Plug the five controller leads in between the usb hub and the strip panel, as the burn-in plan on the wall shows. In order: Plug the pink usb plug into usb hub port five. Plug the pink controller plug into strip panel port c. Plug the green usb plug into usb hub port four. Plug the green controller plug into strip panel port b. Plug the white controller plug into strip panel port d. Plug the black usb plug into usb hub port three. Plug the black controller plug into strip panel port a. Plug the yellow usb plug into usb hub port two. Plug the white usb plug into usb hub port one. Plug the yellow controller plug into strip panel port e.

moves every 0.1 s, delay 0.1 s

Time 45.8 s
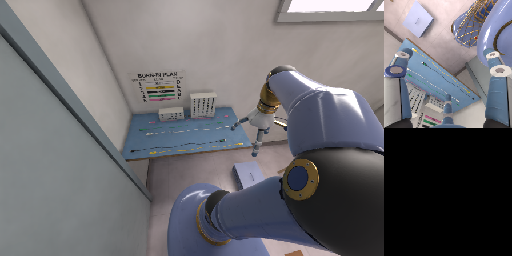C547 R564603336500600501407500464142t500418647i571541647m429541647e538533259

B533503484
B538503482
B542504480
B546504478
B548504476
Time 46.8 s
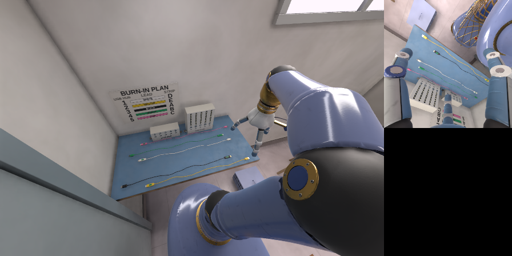C547 R564603336500600500407500464142t500418647i571541647m429541647e538533257

B543504479
B539503481
B533503484
B527503487
B521502489
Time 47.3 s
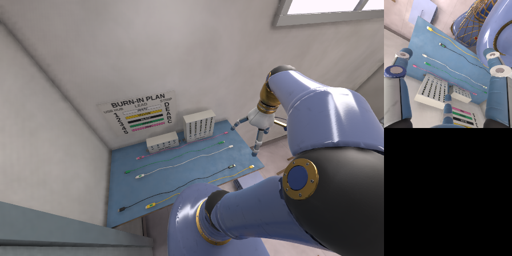C547 R564604336500600500407500464142t500418647i571541647m429541647e538533258

B515501493
B508501496
hold
hold
hold
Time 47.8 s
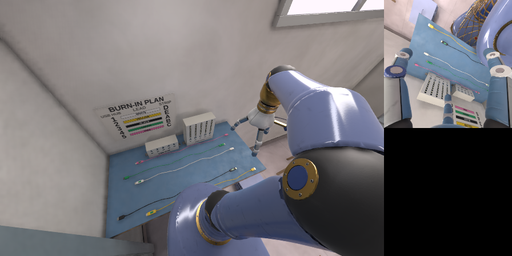C547 R564603336500600500407500464142t500418647i571541647m429541647e537533260

hold
hold
hold
hold
R500504500e500504500
R500511500e500511500
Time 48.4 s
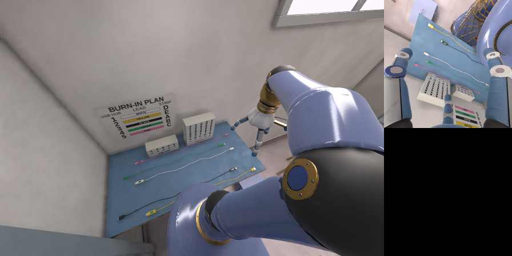C547 R564604336500600500407500464142t500418647i571541647m429541647e537533260

R500517500e500518500
R500522500e500521500
R500527500e500521501
R500525500e500521501
R500521500e500521500
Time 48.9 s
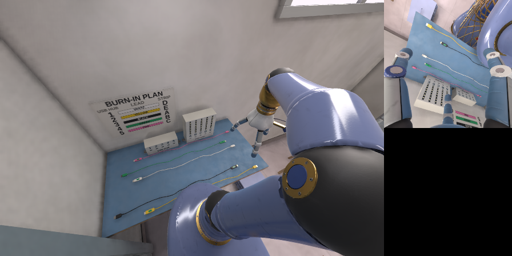C547 R564605336500600500407500464142t500418647i571541647m429541647e537532260

R500520500e500521500
R500520500e500521500
R500520500e500521500
R500520500e500521500
R500520500e500521500
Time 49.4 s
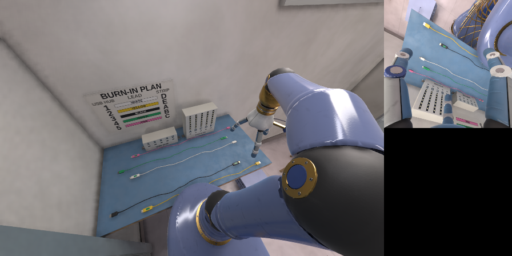C547 R564605336500600500407500464142t500418647i571541647m429541647e537532260

R500520500e500521500
R500520500e500521500
R500518500e500521499
R500512500e501518499
hold
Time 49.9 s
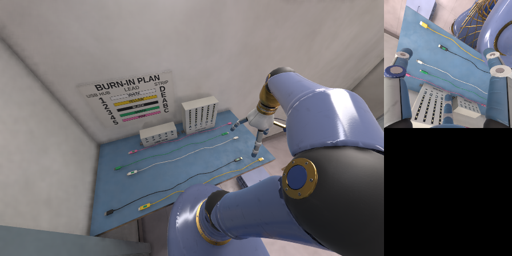C547 R564604336500600500407500464142t500418647i571541647m429541647e537532260

hold
hold
hold
hold
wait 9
R500503507500508500500t500503500i497499500m503498500
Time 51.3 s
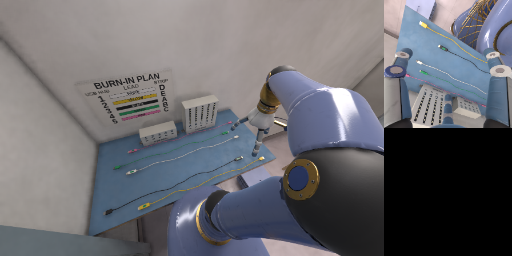C547 R564604336500600500407500464142t500418647i571541647m429541647e537533259

R501507514500516500500t500509500i493496500m507496500
R501509516500519500500t500512500i490494500m510494500
R502509515501519500500t500510500i491494500m509495500
R502509515501518500500t500507500i491495500m509495500
R502510515500518500500t500505500i491495500m509495500
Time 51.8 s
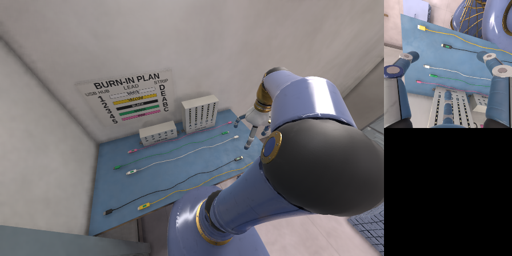C547 R565607343500600501400500492121t500431647i559534647m441534647e534531268

R503510514500519500500t500505500i491495500m509495500
R504510514501519500500t500506500i491495500m509495500
R504511514501519500500t500507500i491495500m509495500
R504511514501518500500t500508500i491494500m509494500
R504511513500518500500t500508500i490494499m510494499
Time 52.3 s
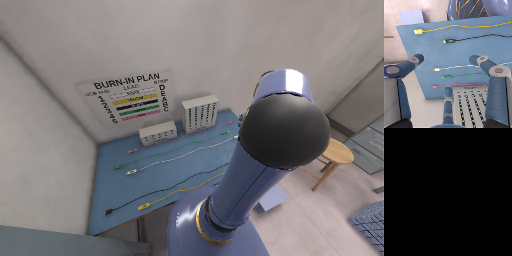C547 R567613351500600501404500527093t500441647i546526647m454526647e530531279

R505511513500519500500t500508499i490494494m510494494
R505511513501519500500t500508500i489494490m511494490
R505511512501519500500t500508500i489494488m511494488
R505511512501518500500t500511494i490495491m510495491
R505512513500518500500t500512490i491495495m509495495
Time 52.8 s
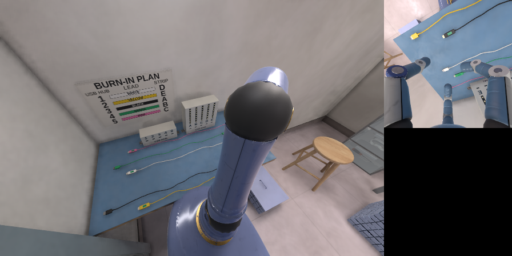C547 R569619358500600501419499559058t500454647i528516636m472516636e526533291

R505512512500519500500t500512487i493496498m507496498
R505511513501519500500t500511492
R505511513501519500500t500509496
R505511513500518500500t500506499
R504511513500518499500t500505499
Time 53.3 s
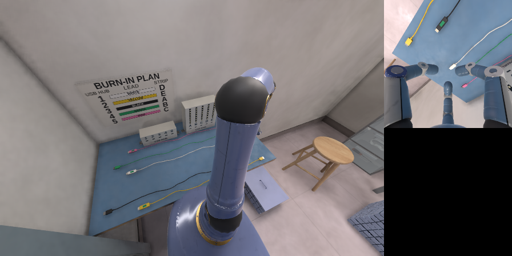C547 R572625365500600501444499583033t500473633i520512632m480512632e524536302

R503510514501519499500t500495502i498498499m502498499
R502509515501519500500t500503500i500500501m500500501
R502509515500519500500
R502509516500518500500i501500501m499500501
R501508516501518500500e494512519
